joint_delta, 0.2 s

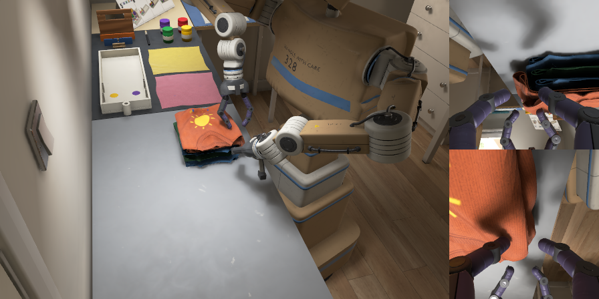R joints 116 17 -105 123 -55 3 36, 330 -47 862, 9 33 -94, -95 32 2, 34, tips 0 -25 146, 0 25 147. L joints 97 34 -108 98 -34 34 -34, 363 55 841, -26 -72 -65, 94 -34 1, 34, tips 0 25 146, 0 -25 147. Torso joints 388. Base. Camera 946 727 1584, -45 -61 -65, -82 57 4

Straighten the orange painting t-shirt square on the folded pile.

R487502495491507500479501t500500500i500500500 Lt500500500i500500500
